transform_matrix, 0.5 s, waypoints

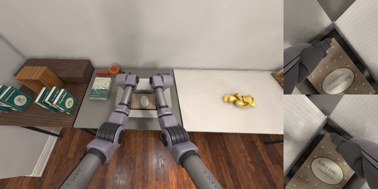R 645 -43 150, 2 81 -58, -2 -58 -81, 29, tips 56 104 75, 30 143 97, 5 153 103, -20 145 98, -44 120 88. L 646 13 152, -3 -81 -58, -2 -58 81, 30, tips 56 -104 74, 30 -144 96, 5 -153 102, -20 -145 96, -44 -123 85. Base. Head 0 58. Camera 229 0 837, 53 0 -85, 0 -100 0
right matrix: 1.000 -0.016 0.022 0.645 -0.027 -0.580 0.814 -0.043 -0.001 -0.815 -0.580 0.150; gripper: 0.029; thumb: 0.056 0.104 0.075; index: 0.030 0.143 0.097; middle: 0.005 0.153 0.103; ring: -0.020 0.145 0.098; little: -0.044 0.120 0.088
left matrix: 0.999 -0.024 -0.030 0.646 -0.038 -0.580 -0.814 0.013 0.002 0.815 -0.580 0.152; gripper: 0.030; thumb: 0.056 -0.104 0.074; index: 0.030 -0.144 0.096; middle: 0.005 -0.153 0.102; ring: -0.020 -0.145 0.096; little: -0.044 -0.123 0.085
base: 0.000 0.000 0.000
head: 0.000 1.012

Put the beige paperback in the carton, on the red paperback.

right matrix: 1.000 -0.014 0.023 0.644 -0.027 -0.546 0.837 -0.051 0.001 -0.837 -0.547 0.151; gripper: 0.023; index: 0.029 0.136 0.105; middle: 0.005 0.148 0.108; ring: -0.019 0.140 0.104; little: -0.045 0.122 0.085
left matrix: 0.999 -0.020 -0.027 0.646 -0.034 -0.549 -0.835 0.021 0.002 0.835 -0.550 0.152; gripper: 0.024; index: 0.030 -0.138 0.102; middle: 0.005 -0.146 0.110; ring: -0.020 -0.144 0.098; little: -0.044 -0.124 0.084
head: 0.003 1.013
